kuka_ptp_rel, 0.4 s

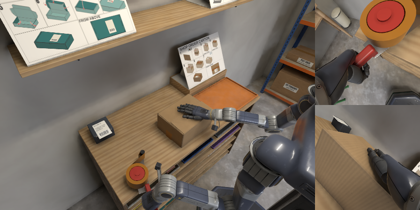R joints 26 25 -74 101 -9 -54 38, 514 36 81, 39 15 -91, 84 35 42, 30, tips 55 103 75, 27 143 97, 4 153 102, -18 146 97, -40 124 84. L joints 91 13 -45 104 8 -94 20, 316 464 0, -8 -32 -94, -46 -83 32, 0, tips 10 -51 114, 19 -35 99, 5 -35 71, -9 -30 68, -18 -29 78. Torso joints 593. Base. Camera 74 647 932, 55 -45 -70, -63 -78 0

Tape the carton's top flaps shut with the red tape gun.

R: PTP_REL {A1 0.05, A2 -0.10, A3 -0.01, A4 -0.35, A5 -0.08, A6 0.39, A7 0.01}
R: GRIP(29.1)
R: SET_thumb({thumb_x -1.7, thumb_y 0.0, thumb_z 0.0})
R: SET_index({index_x 0.0, index_y 1.2, index_z -0.3})
R: SET_ring({ring_x 0.0, ring_y -2.9, ring_z 3.3})
L: PTP_REL {A1 -1.75, A2 4.71, A3 2.43, A4 11.29, A5 5.82, A6 -2.90, A7 -4.52}
